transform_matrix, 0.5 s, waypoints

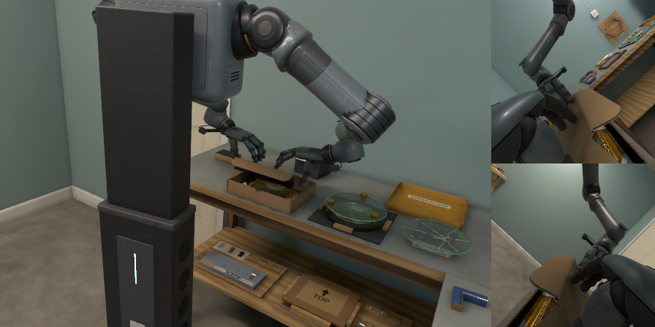R 360 -246 123, 10 45 -89, 8 89 46, 84, tips 15 -1 124, 28 99 124, 6 99 124, -17 99 121. L 407 -73 121, -10 -44 -89, 30 84 -45, 80, tips 16 3 124, 28 -93 125, 6 -94 124, -17 -94 121. Base. Camera -837 -493 622, 88 30 -36, 35 -93 7
right matrix: -0.991 0.084 0.105 0.360 0.122 0.885 0.449 -0.246 -0.055 0.458 -0.887 0.123; gripper: 0.084; thumb: 0.015 -0.001 0.124; index: 0.028 0.099 0.124; middle: 0.006 0.099 0.124; ring: -0.017 0.099 0.121
left matrix: -0.948 0.301 -0.103 0.407 0.315 0.839 -0.444 -0.073 -0.048 -0.453 -0.890 0.121; gripper: 0.080; thumb: 0.016 0.003 0.124; index: 0.028 -0.093 0.125; middle: 0.006 -0.094 0.124; ring: -0.017 -0.094 0.121
base: 0.000 0.000 0.000

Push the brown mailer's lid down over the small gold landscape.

right matrix: -0.990 0.094 0.108 0.379 0.130 0.902 0.411 -0.260 -0.058 0.421 -0.905 0.175; gripper: 0.088; thumb: 0.017 -0.005 0.124; middle: 0.006 0.099 0.125
left matrix: -0.950 0.299 -0.088 0.429 0.308 0.853 -0.422 -0.071 -0.051 -0.428 -0.902 0.174; gripper: 0.068; thumb: 0.017 -0.003 0.124; index: 0.027 -0.086 0.125; middle: 0.006 -0.088 0.124; ring: -0.016 -0.083 0.121
